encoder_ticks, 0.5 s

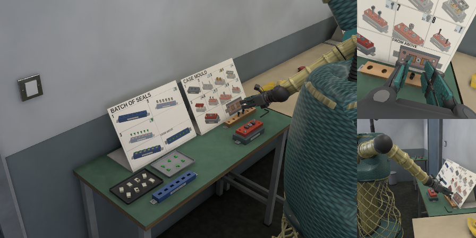R joints 107 44 38 109 -4 32 117, 845 -210 92, 79 29 -54, 35 -94 0, 34. Torso joints 706. Base. Camera -655 904 1058, 78 -37 -50, -43 -90 0
3263,2550,2479,3289,2006,2415,3382,34,706,0,0,2048

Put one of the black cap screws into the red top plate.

3241,2536,2485,3267,1989,2413,3400,28,706,0,0,2048
